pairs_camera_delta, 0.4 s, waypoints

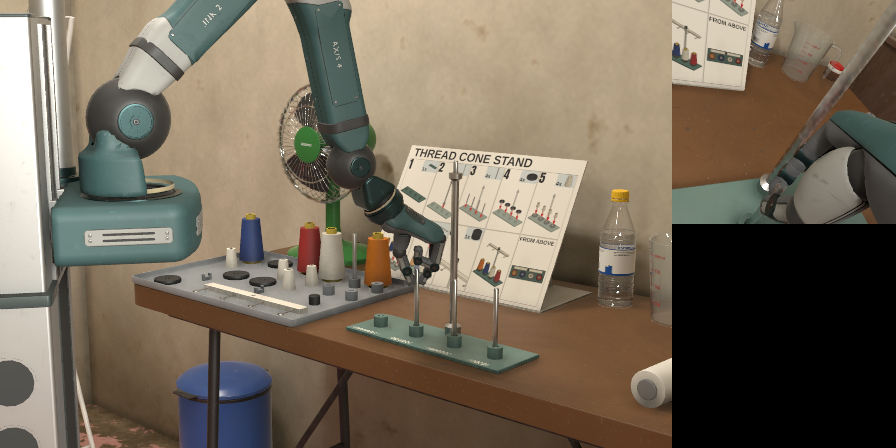R 134 88 1598, -1 90 43, 100 -1 5, 0, tips 15 37 124, 16 54 125, 7 45 63. Base. Camera 1233, 0 -98 -19

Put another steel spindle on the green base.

position x=+0 y=+4 z=+1 rotation rx=+0.2 ry=-0.7 rz=-0.2 thumb thumb_x=+0 thumb_y=-2 thumb_z=+0 index index_x=+0 index_y=+2 index_z=+0 middle middle_x=+0 middle_y=+0 middle_z=+0 | base forward=+0 left=+0 turn_left=+0.0
